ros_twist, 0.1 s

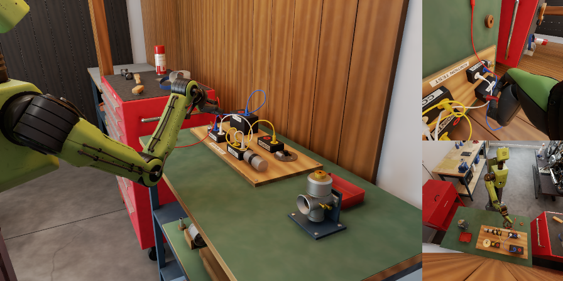R 708 -170 153, 70 -55 -46, 49 83 -25, 0, tips 17 36 106, 19 58 108, 6 45 63, -11 43 55. Base. Camera -235 -836 518, 73 56 -38, 60 -80 -3

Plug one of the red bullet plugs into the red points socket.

twist: {linear: {x: 0.150, y: -0.115, z: 0.037}, angular: {x: 0.23, y: -0.49, z: -0.36}}
gripper: {position: 0.000}
thumb: {thumb_x: 0.000, thumb_y: 0.000, thumb_z: 0.000}
index: {index_x: 0.000, index_y: 0.000, index_z: 0.000}
middle: {middle_x: 0.000, middle_y: 0.000, middle_z: 0.000}
ring: {ring_x: 0.000, ring_y: 0.000, ring_z: 0.000}
cmd_vel: {linear: {x: 0.000, y: 0.000}, angular: {z: 0.00}}
